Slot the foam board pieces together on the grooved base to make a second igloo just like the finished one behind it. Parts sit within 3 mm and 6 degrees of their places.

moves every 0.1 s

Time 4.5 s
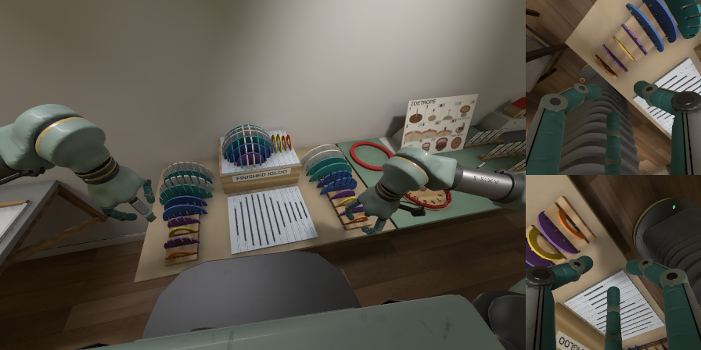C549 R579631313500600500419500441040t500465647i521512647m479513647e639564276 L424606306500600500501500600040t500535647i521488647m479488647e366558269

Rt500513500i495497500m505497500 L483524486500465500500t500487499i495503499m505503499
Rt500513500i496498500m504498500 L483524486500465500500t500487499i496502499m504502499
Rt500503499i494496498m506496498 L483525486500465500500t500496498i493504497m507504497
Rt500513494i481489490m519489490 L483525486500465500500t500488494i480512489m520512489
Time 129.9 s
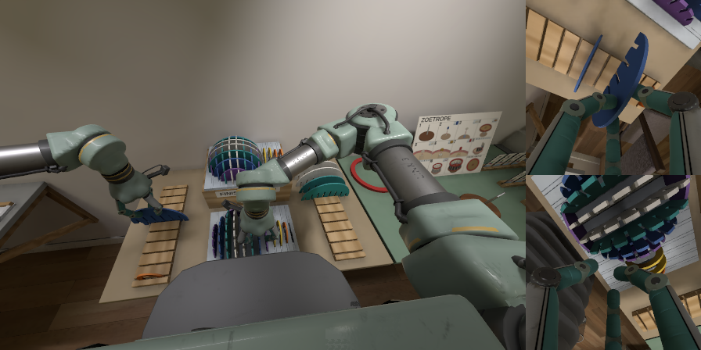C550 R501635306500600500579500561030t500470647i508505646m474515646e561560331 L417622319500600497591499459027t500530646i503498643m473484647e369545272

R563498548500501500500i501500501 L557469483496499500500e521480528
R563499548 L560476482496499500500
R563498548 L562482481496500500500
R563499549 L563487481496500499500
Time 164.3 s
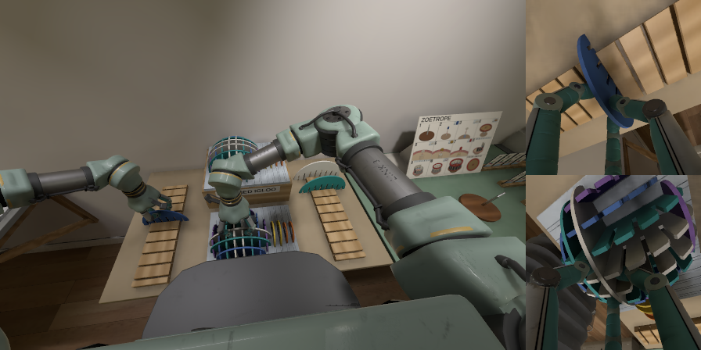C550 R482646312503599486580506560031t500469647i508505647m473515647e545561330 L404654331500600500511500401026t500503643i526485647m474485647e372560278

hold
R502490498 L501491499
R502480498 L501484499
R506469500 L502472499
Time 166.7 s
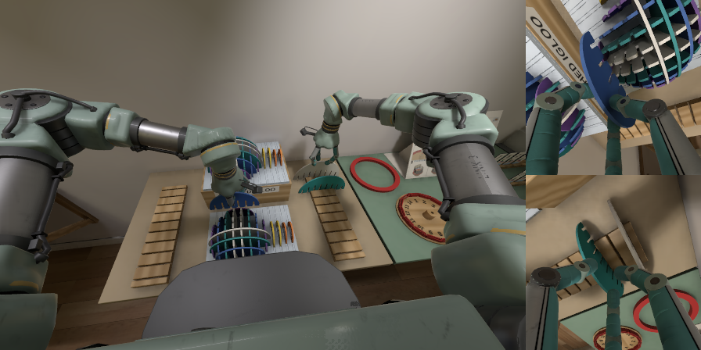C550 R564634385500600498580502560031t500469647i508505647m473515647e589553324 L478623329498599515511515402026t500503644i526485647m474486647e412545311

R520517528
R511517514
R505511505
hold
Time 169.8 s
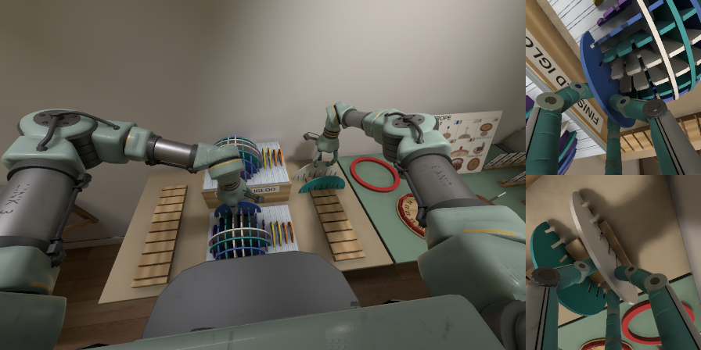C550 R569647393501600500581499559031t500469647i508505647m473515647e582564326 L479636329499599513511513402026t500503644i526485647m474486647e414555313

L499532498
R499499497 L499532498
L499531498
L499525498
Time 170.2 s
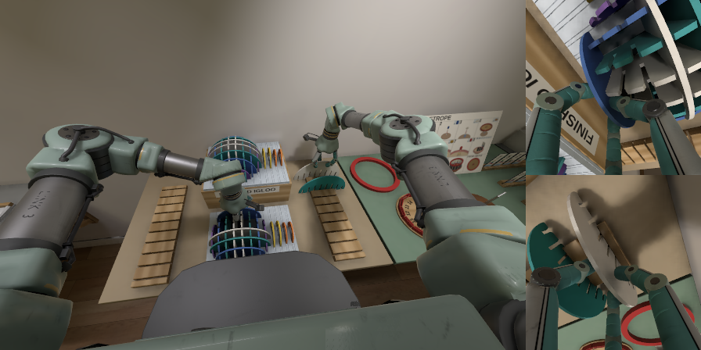C550 R569648393501600500581499559031t500469647i508505647m473515647e581565326 L479648329499599513511513402026t500503644i526485647m474486647e415562313

L500517499
hold
hold
hold
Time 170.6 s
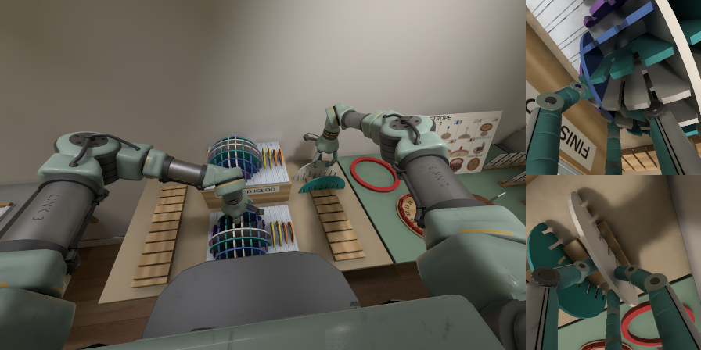C550 R569648393501600500581499559031t500469647i508505647m473515647e581565326 L479652329499599514511514402026t500503643i526485647m473485647e416566313

hold
hold
Lt500505502i500499499m500499499
Lm500498499
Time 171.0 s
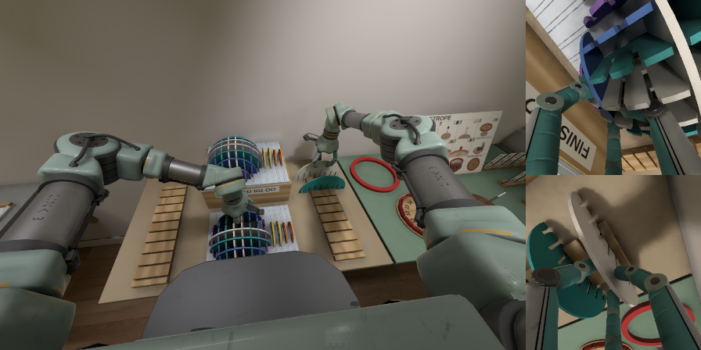C550 R569648393501600500581499559031t500469647i508505647m473515647e581565326 L479652329499599514511514402027t500504644i526485647m473485647e416566313

Lt500506502
Lt500505502m500499500
Lt500503501m500501500
Lt500501501i500500501
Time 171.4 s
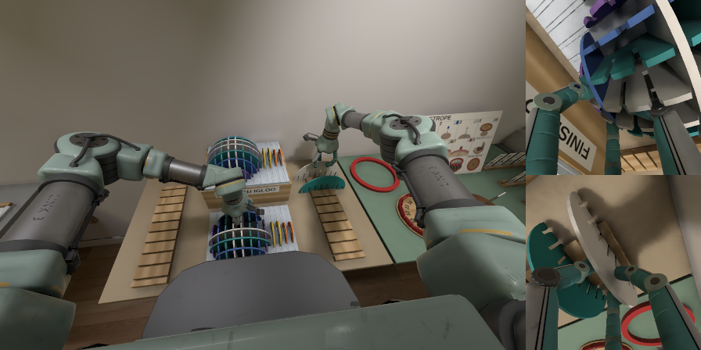C550 R569648393501600500581499559031t500469647i508505647m473515647e581565326 L479652329499599514511514402032t500510646i526484646m474485646e416566313

hold
L499499499
hold
hold
hold
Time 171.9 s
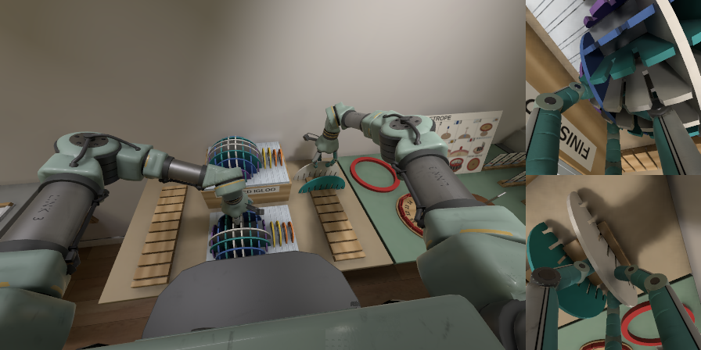C550 R569648393501600500581499559031t500469647i508505647m473515647e581565326 L479652329499599514511514402031t500510647i526484647m474485646e416566313

hold
Ri496498498
hold
Ri496497498
Ri496497498
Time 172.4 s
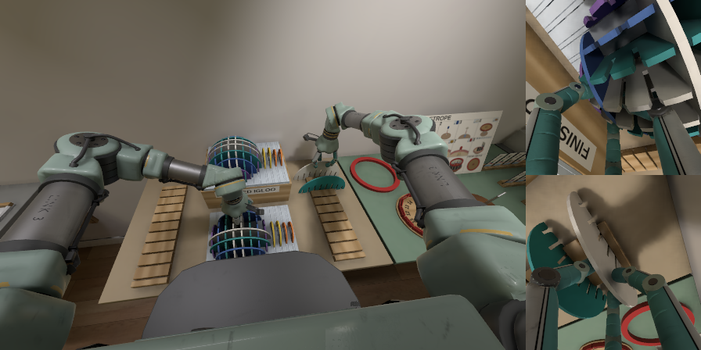C550 R569648393501600500581499559029t500469647i505503645m473515647e581565326 L479652329499599514511514402031t500510647i526484647m474485646e416566313

Ri496498498
hold
Ri497498498
Rt500501499m501500499
hold
Rm502500499
Rt500502499
Rm502500500
Rt500503499
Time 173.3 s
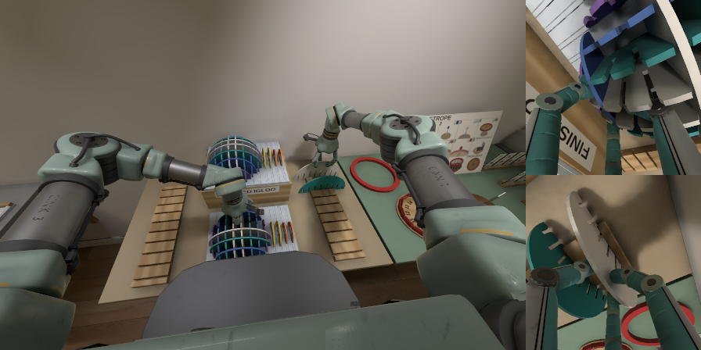C550 R569648393501600500581499559026t500470646i503502644m474515646e581565326 L479652329499599514511514402031t500510647i526484647m474485646e416566313

hold
R499493497 L499495499t500518500i498502500m502501501
R499483497 L499489500
R500467497 L499480500m502501500
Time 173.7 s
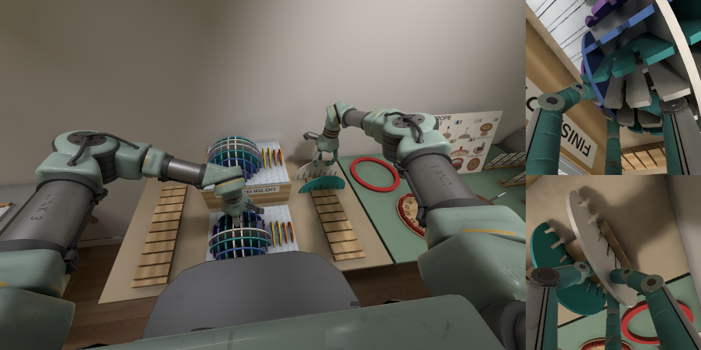C550 R569645393501600500581499559026t500471646i503502644m474515647e582564326 L479650329499599514511514402039t500526647i525486647m475486647e416565313

R500449497 L499470499e494485499
R500434497 L497460497e491478498
R499424497 L493452495
R497420495 L483451490498500500500
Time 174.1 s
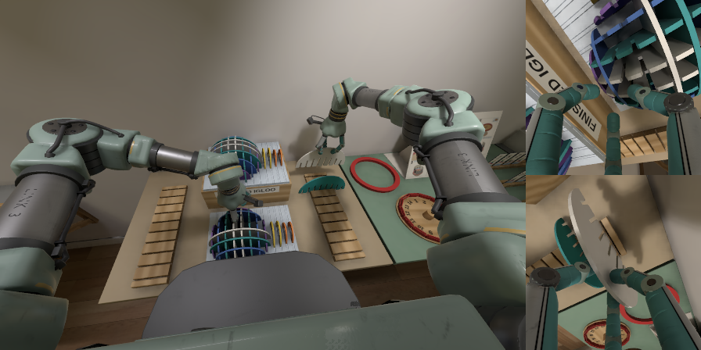C550 R569624393501600501581499559026t500471646i503502644m474515647e586551325 L478638329499599514511514402040t500528647i524486647m476486647e413558312

R492419492499500500500 L471456483497500500500
R485421486498500500500 L459466477496500499500
R476425479497500500500 L451478473496500499500
R465436470497500500500 L447487471496500499500
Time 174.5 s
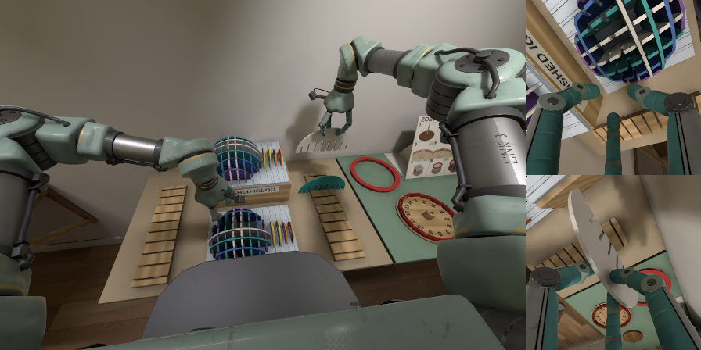C550 R564598389500600499581500559026t500471646i503502644m474515647e587535322 L465627322500600510511510401040t500528647i524486647m476486647e400549306

R455451461497500500500 L446494469496500500500
R447469454497500500500 L446497469496500500500
R442483449496500500500 L446498469496500500500
R440492448 L446499470496500500500
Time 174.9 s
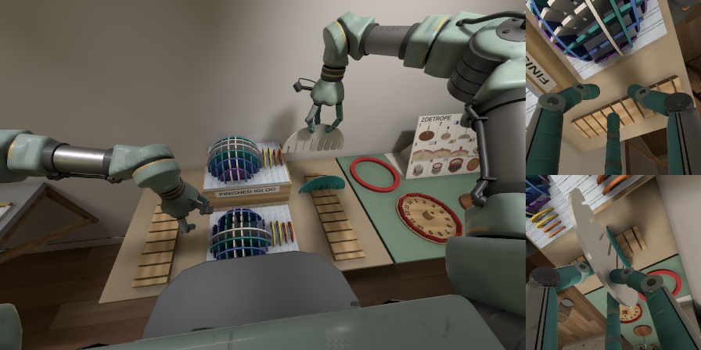C550 R547588374501600496581502559026t500471646i503502644m474515647e588524319 L447626312500600506511505401040t500528647i524486647m476486647e384547293

R438497447496500500500 L447499470496500500500
R438498447 L449502471496499500500
R438499446496499500500 L454507473496500500500
R439499447 L464513478
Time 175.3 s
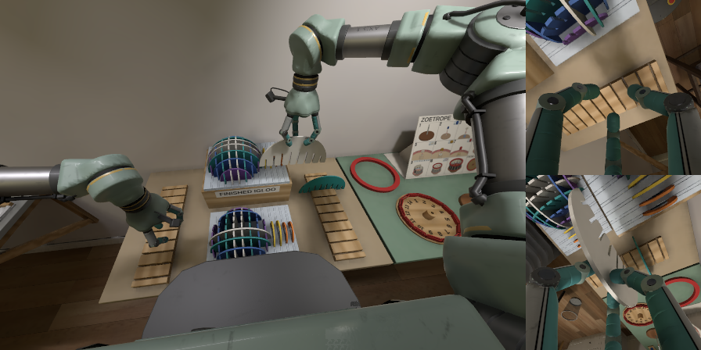C550 R526588357501600492580504560026t500471646i503502644m474515647e583521319 L430628303501600501511501401040t500528647i524486647m476486647e370548275

R439499447497499500500 L477517485
R439499448497500500500 L488515492
R440499447496500500500
R440499448 L499503499
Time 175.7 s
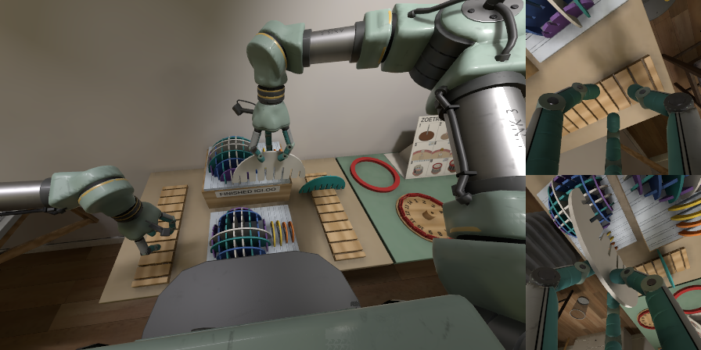C550 R505588340502599489580505560026t500471646i503502644m474515647e572520322 L425632301501600500511500401040t500528647i524486647m476486647e366551269

R440499447497500501500 L501500499
R443507449497500501500
R449520454497500501500
R460538464
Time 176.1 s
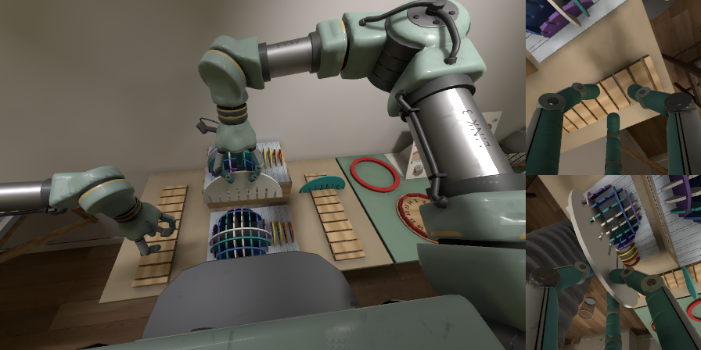C549 R486592324502599486580507560026t500471646i503502644m474515647e556522325 L425632301501600500511500401040t500528647i524486647m476486647e367551269

R474554476498500500500
R486557487
R495550493
R499534497
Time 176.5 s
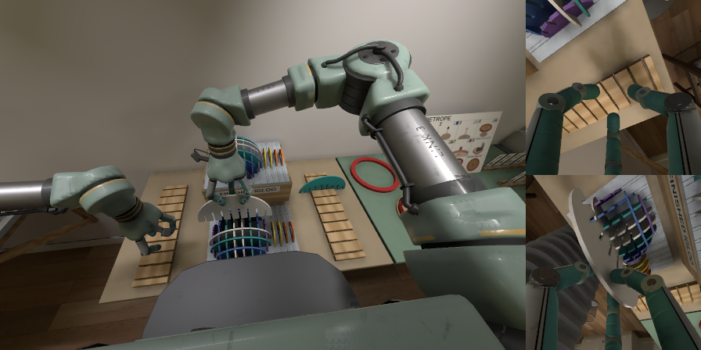C550 R480610319502599485580507559026t500471646i503502644m474515647e548533328 L426633301501600500511500401040t500528647i524486647m476486647e367551269

R501518498
hold
hold
hold
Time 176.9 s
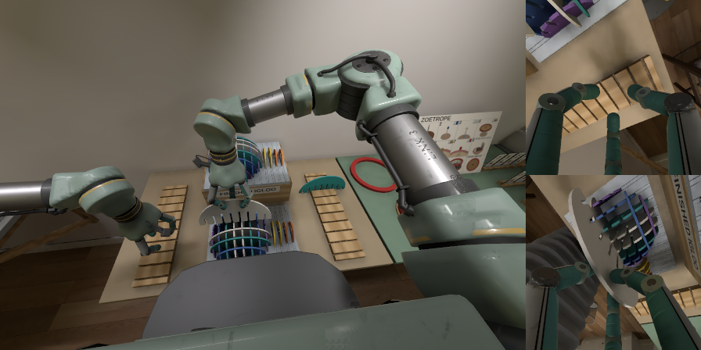C550 R480613319502599485580508559026t500471646i503502644m474515647e547537329 L426632301501600500511500401040t500528647i524486647m476486647e367551269

hold
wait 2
R502498499 L502498499
R503499500 L503498499
R504499500
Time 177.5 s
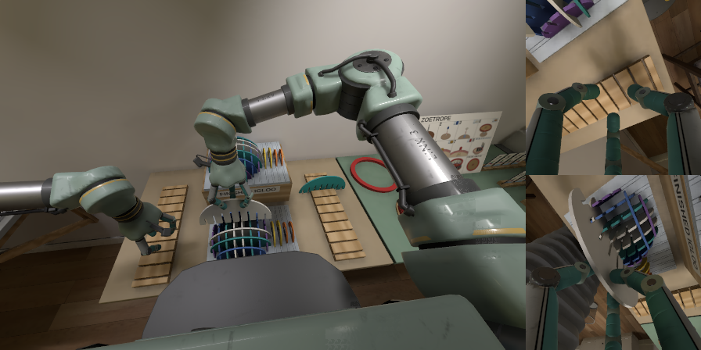C550 R481613320502599485580508559026t500471646i503502644m474515647e548537329 L426632301501600500511500401040t500528647i524486647m476486647e367551270

hold
L502499499
hold
hold
R500501497505499500500
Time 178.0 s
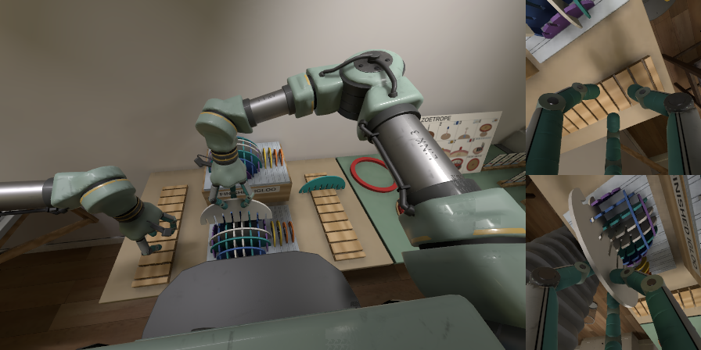C550 R481613320502599485580508560026t500471646i503502644m474515647e548537329 L426632301501600500511500401040t500528647i524486647m476486647e367551270

R500503496508499500500
R500505496508499500500
R500507497
R501515498
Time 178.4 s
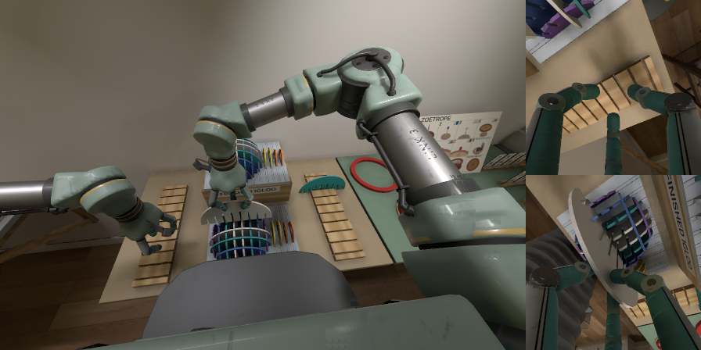C549 R481615319502600492579503561026t500471646i503502644m474515647e547536328 L426632301501600500511500401040t500528647i524486647m476486647e367551270

R501524499
R502530499
R501532499
R501532499
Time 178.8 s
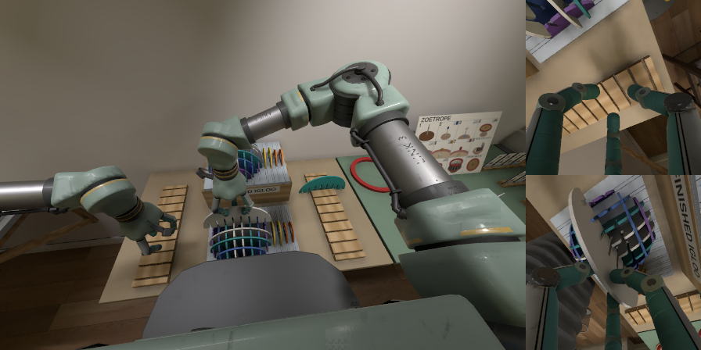C550 R481624319502600493579503561026t500471646i503502644m474515647e546542329 L426632301501600500511500401040t500528647i524486647m476486647e367551270

R501532499
R501532499
R501532499
R501532498
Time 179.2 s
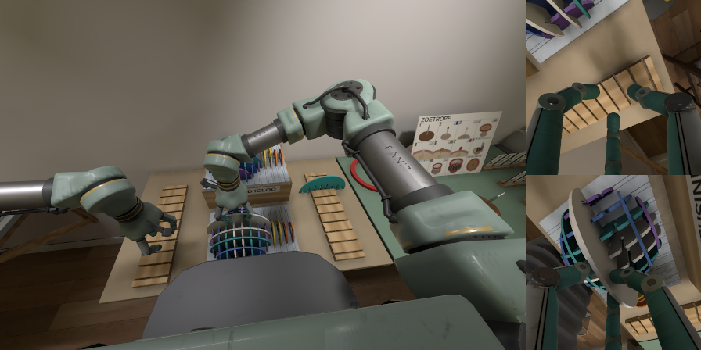C550 R481635319502600492579503561026t500471646i503502644m474515647e544550330 L426632301501600500511500401040t500528647i524486647m476486647e367551270

R501531499
R501525499
R501517499
hold
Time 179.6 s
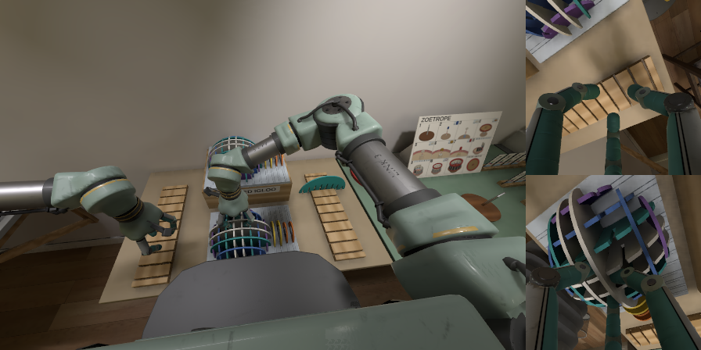C550 R481645319502600493579503561026t500471646i503502644m474515647e543556330 L426632301501600500511500401040t500528647i524486647m476486647e367551270

hold
Rt500498501m500501500
hold
hold
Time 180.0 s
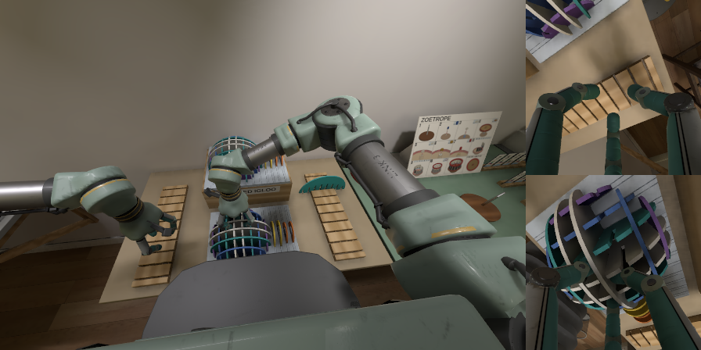C550 R480645319502600493579503561026t500470646i503502644m474514646e543557330 L426632301501600500511500401040t500528647i524486647m476486647e367551270

Rt500499501i504502502
Rt500500501
Ri504502502
Rt500501500i504502502
Rt500501499i502501501
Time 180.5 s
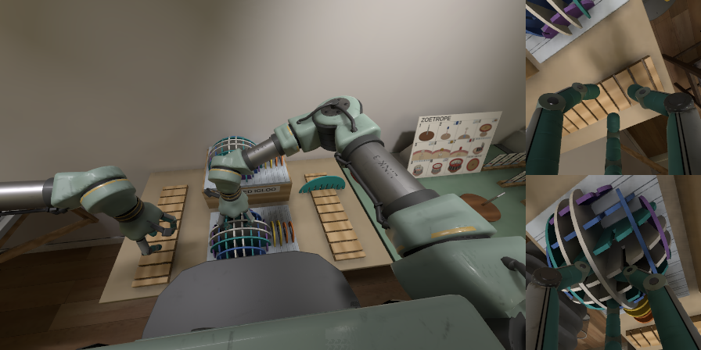C550 R480645319502600493579503561030t500470647i507504646m474515646e543557330 L426632301501600500511500401040t500528647i524486647m476486647e367551270

Rt500500499
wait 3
R502492498
R502483498t500499501
R502469498501500501500
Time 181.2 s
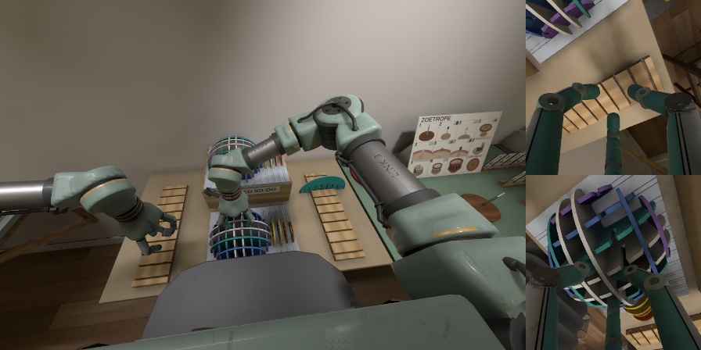C550 R481643319502600493579503561030t500470647i508504647m474515646e543555330 L426632301501600500511500401040t500528647i524486647m476486647e367551270

R501458497502500501500
R502453496503500501500
R502455493504500501500t500501499
R503470491504500501500
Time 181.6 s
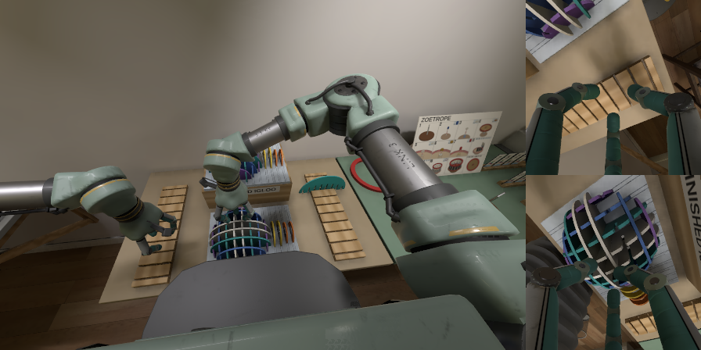C550 R481630318501600496579502561030t500469647i508504647m474515646e545545330 L426632301501600500511500401040t500528647i524486647m476486647e367551270

R504487490503500501500
R503506492502500501500
R502516495502500501500
R502515498
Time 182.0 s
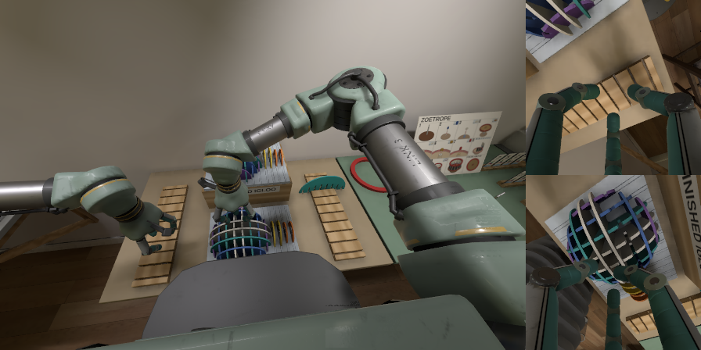C549 R481629316500600499580501561030t500470646i508504647m474515646e546544330 L426632301501600500511500401040t500528647i524486647m476486647e367551270

Ri501501500
hold
hold
R501499498
hold
